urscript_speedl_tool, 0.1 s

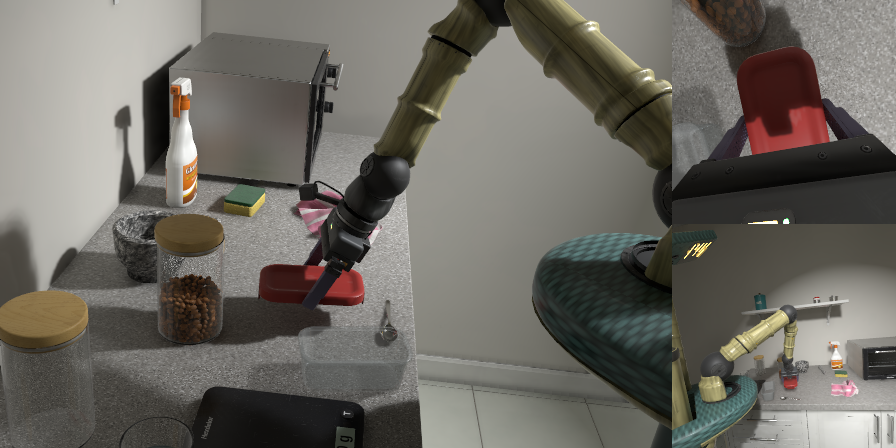R 12 590 1016, -44 90 -2, -6 -1 100, 97. Camera 654, 4 43 90, 100 -9 0

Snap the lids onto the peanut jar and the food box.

speedl(in_tool([0.018, -0.109, -0.112, 0.09, 0.01, -0.21]), a=5)
rq_move(54)
